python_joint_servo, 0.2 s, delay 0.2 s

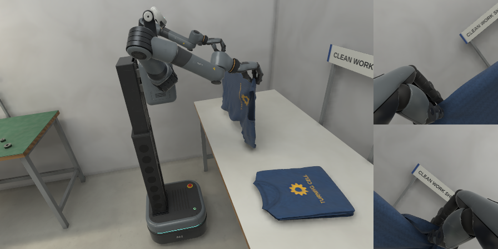R joints 33 142 -46 144 3 -16 126, 501 -282 1263, 46 4 -89, 89 5 46, 0, tips 15 36 124, 24 49 124, 6 49 125, -13 46 120. L joints 47 137 -59 143 16 -14 103, 509 313 1268, 46 -4 -89, -88 8 -46, 1, tips 16 -36 124, 24 -52 125, 6 -54 126, -13 -48 121. Torso joints 771. Base. Camera 78 -1249 1655, 7 86 -51, 98 -14 -11
right.servo_j([0.578, 2.478, -0.796, 2.516, 0.059, -0.272, 2.194])
right.gripper.move(0.000)
right.move_thumb(0.015, 0.036, 0.124)
right.move_index(0.024, 0.049, 0.124)
right.move_middle(0.006, 0.049, 0.125)
right.move_ring(-0.013, 0.046, 0.120)
left.servo_j([0.817, 2.382, -1.037, 2.494, 0.285, -0.251, 1.801])
left.gripper.move(0.001)
left.move_thumb(0.016, -0.036, 0.124)
left.move_index(0.024, -0.052, 0.125)
left.move_middle(0.006, -0.054, 0.126)
left.move_ring(-0.013, -0.048, 0.121)
torso.move(0.771)
base.move(0.000, 0.000, 0.000)

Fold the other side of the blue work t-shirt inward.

right.servo_j([0.577, 2.459, -0.807, 2.517, 0.052, -0.289, 2.181])
right.move_thumb(0.019, 0.058, 0.116)
right.move_index(0.023, 0.038, 0.120)
right.move_middle(0.006, 0.042, 0.122)
left.servo_j([0.837, 2.366, -1.071, 2.495, 0.266, -0.263, 1.797])
left.gripper.move(0.000)
left.move_thumb(0.019, -0.057, 0.116)
left.move_index(0.023, -0.040, 0.121)
left.move_middle(0.006, -0.046, 0.122)
torso.move(0.814)
